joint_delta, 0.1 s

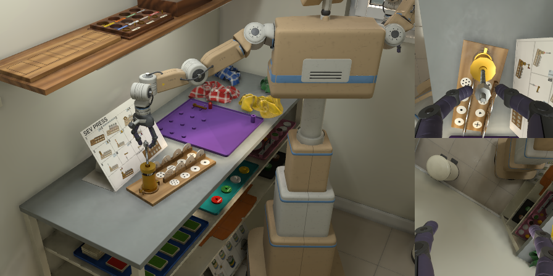R joints -31 144 19 110 -51 33 56, 360 -388 417, 0 0 -100, 0 100 0, 126, tips 0 -74 146, 0 74 147. L joints -41 53 134 30 51 -94 78, -251 726 249, 0 1 -100, 44 90 1, 31, tips 0 24 146, 0 -23 146. Torso joints 754. Base. Camera -1859 436 1285, 85 2 -53, 2 -100 0

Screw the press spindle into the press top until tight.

R502500499499499502499500i500500500 L500498492505509494649499i500500500 T499 B500500500
